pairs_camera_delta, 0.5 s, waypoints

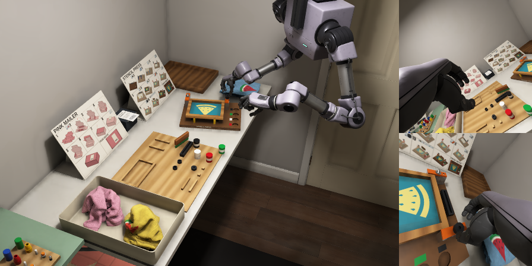R 170 -255 2600, -3 81 58, -62 -47 63, 39, tips 15 20 124, 23 74 125, 5 74 125, -11 40 66, -27 37 59. L 215 -105 1916, -48 53 70, 74 68 -1, 40, tips 15 -19 124, 23 -74 126, 5 -74 125, -11 -40 66, -27 -38 59. Base. Camera 1450, 1 -81 -59

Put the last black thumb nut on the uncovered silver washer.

R: position x=+0 y=-7 z=-5 rotation rx=+0.0 ry=+0.1 rz=-0.1 grip=+1 thumb thumb_x=+0 thumb_y=-1 thumb_z=+0 index index_x=+0 index_y=+0 index_z=+0 middle middle_x=+0 middle_y=+0 middle_z=+0 ring ring_x=+0 ring_y=+0 ring_z=+0 little little_x=+0 little_y=+0 little_z=+0 | L: position x=+0 y=+0 z=+0 grip=-1 thumb thumb_x=+0 thumb_y=-1 thumb_z=+0 index index_x=+0 index_y=+1 index_z=+0 middle middle_x=+0 middle_y=+0 middle_z=+0 ring ring_x=+0 ring_y=+0 ring_z=+0 little little_x=+0 little_y=+0 little_z=+0 | base forward=+0 left=+0 turn_left=+0.1
